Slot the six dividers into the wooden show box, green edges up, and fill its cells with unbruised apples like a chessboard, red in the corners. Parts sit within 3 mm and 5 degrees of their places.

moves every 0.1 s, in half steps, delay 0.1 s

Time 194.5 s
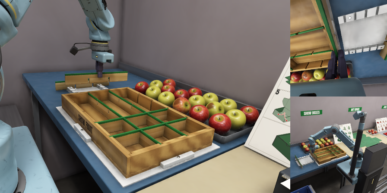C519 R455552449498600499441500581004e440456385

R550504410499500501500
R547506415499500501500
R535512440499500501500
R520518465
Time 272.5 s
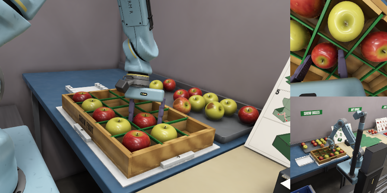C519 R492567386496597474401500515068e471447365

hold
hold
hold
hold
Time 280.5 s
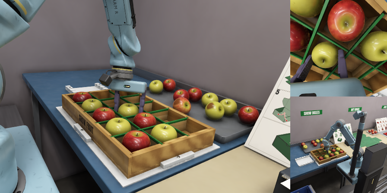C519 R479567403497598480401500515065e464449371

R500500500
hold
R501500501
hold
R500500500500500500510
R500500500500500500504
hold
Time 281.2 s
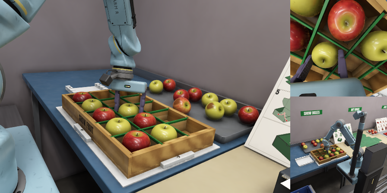C519 R479567403497598480401500515068e464449371

hold
hold
hold
hold
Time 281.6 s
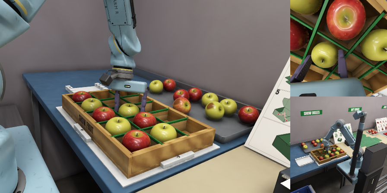C519 R479567403497598480401500515069e465449371

hold
hold
hold
R499498499
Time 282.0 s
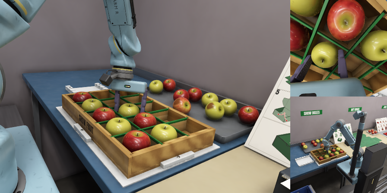C519 R479567403497598480401500515069e464449371

R497494500
R497478500
R504464504
R526472531506500495500
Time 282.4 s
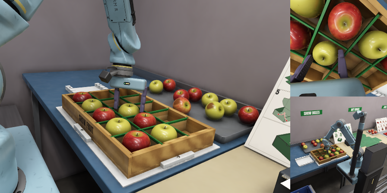C519 R479564403497598480401500515069e464448370

R550492560513500488503
R564502577516500485500
R568500582519498485500
R569500583520500484500
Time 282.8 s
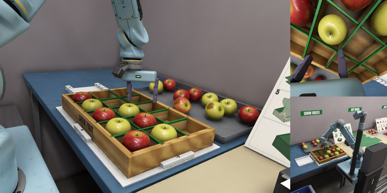C519 R490561416505599489401507515072e464449371

R572500586519500482500
R570500585519500482500
R570502585519500482500
R572500586520500484500
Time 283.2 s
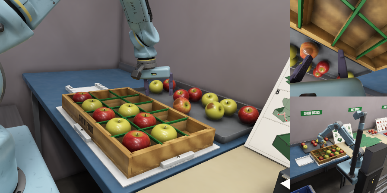C519 R505561434518598503403517517072e468456377

R569500586520500484500
R562500576518500484500
R551502564515500486500
R541502550510500490500
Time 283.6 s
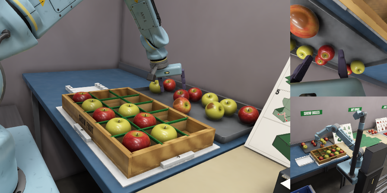C519 R519561451529595516405526520072e471466384

R530502535507500493500
R516502520
hold
R500500500503500500500
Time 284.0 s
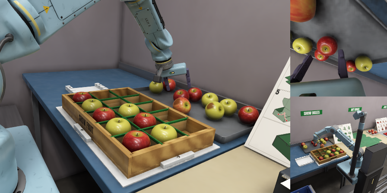C519 R525561458532593520406528521072e473472387

hold
hold
hold
R507514505
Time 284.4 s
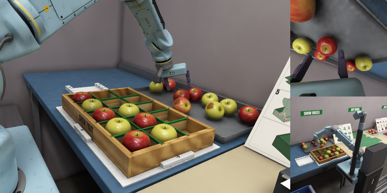C519 R525561458532592521406528521072e473471387

R512530508
R517542509
R515540508
R513530505
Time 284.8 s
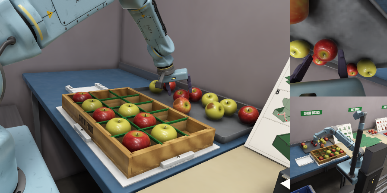C519 R527567459532592521406528521072e475476389

R508514503
R504504502
hold
hold
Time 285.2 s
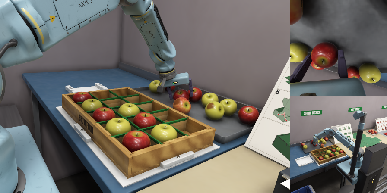C519 R529571460532592521406528521072e477480390

R500500500500500500490
R500500500
hold
hold
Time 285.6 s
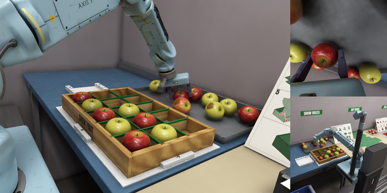C519 R529571460532592521406528521065e477480390

hold
R500500500500500500496
hold
hold
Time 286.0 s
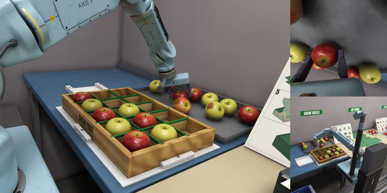C519 R529571460532592521406528521064e477480390

R500476500
R497452497499500501500
R483424488494500505500
R465414477487500509500
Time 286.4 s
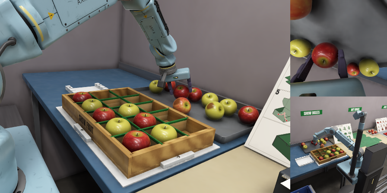C519 R528564459531593520406527521064e477477389

R439430461484500512500
R416460447484500515500
R406484440482500516500
R405494438481500515500
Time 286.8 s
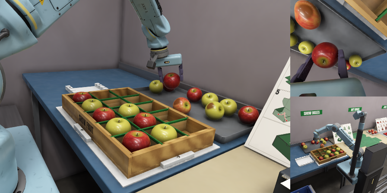C519 R514552450522597509404520519064e471464383

R403500437481500515500
R402500435481500515500
R401502434482500516500
R401502437482498516500
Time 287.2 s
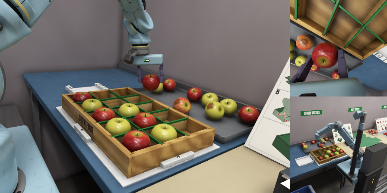C519 R496551438513599498402513517064e463454378

R403504437481498515500
R406510440483500513500
R421528450485500514500
R443546462488500511500
